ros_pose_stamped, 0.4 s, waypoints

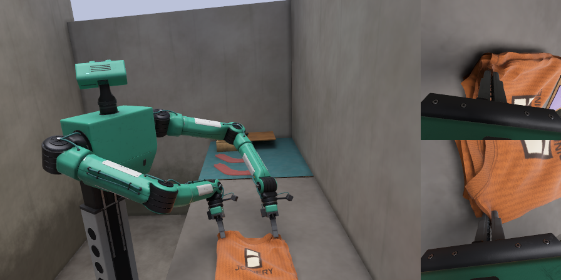R 464 175 71, 43 -33 -84, 42 -75 51, 4. L 660 283 76, 35 -37 -86, 42 -75 50, 3. Base. Camera 1135 -752 840, -58 77 -28, 81 58 -8
right_pose: {position: {x: 0.4642, y: 0.1750, z: 0.0715}, orientation: {x: 0.922, y: 0.268, z: 0.166, w: 0.226}}
right_gripper: {position: 0.0043}
left_pose: {position: {x: 0.6603, y: 0.2831, z: 0.0759}, orientation: {x: 0.929, y: 0.259, z: 0.122, w: 0.235}}
left_gripper: {position: 0.0029}
base: {forward: 0.0000, left: 0.0000, turn_left: 0.000}

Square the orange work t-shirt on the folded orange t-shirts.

right_pose: {position: {x: 0.4636, y: 0.1767, z: 0.0690}, orientation: {x: 0.920, y: 0.269, z: 0.167, w: 0.231}}
right_gripper: {position: 0.0025}
left_pose: {position: {x: 0.6590, y: 0.2848, z: 0.0723}, orientation: {x: 0.927, y: 0.260, z: 0.121, w: 0.242}}
left_gripper: {position: 0.0006}
